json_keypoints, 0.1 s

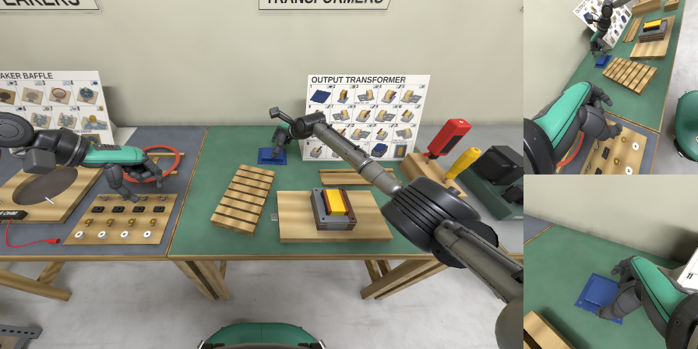R 702 -47 52, 3 42 -91, 100 -5 1, 52, tips 15 1 124, 15 92 125, 6 44 74, -10 41 66, -21 39 60. L 401 264 166, -12 -11 -99, -71 70 1, 26, tips 15 -18 125, 15 -75 126, 6 -43 74, -10 -40 66, -22 -39 60. Base. Head 0 42. Camera 120 0 518, 68 0 -73, 0 -100 0
{"right": {"points": [698.9, -97.9, 161.3, 666.1, -45.8, 52.2, 738.0, -49.2, 52.7], "thumb": [14.8, 0.9, 124.4], "index": [14.9, 91.9, 125.4], "middle": [6.3, 43.8, 74.2], "ring": [-10.0, 40.7, 66.4], "little": [-21.4, 38.8, 59.7]}, "left": {"points": [416.2, 277.8, 284.2, 385.1, 280.2, 166.1, 417.7, 247.8, 165.8], "thumb": [15.5, -18.3, 124.5], "index": [15.2, -75.2, 125.7], "middle": [6.0, -43.2, 74.0], "ring": [-9.7, -40.0, 65.7], "little": [-21.5, -38.8, 59.6]}, "base": [0.0, 0.0, 0.000], "head": [-0.003, 0.733]}

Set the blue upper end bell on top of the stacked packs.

{"right": {"points": [698.9, -97.7, 160.8, 666.1, -45.7, 51.7, 738.2, -49.1, 52.2], "thumb": [14.8, 1.0, 124.4], "index": [15.3, 92.0, 125.9], "ring": [-10.0, 40.7, 66.5], "little": [-20.6, 38.8, 59.6]}, "left": {"points": [416.3, 278.0, 283.7, 385.2, 280.3, 165.6, 417.8, 248.1, 165.3], "thumb": [15.4, -18.5, 124.5], "index": [15.1, -74.9, 125.7], "middle": [5.8, -43.0, 73.9], "little": [-21.4, -38.8, 59.6]}, "base": [0.1, 0.1, 0.000]}
